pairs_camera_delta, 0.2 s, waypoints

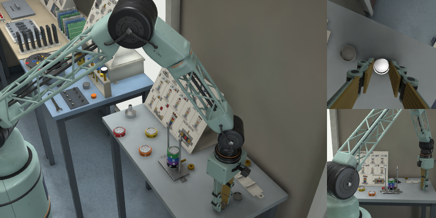R 214 342 1471, 0 79 61, -70 43 -57, 37. Camera 2047, 0 -79 -61

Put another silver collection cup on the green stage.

position x=-3 y=-21 z=-7 rotation rx=+0.0 ry=+0.1 rz=+0.0 grip=-5
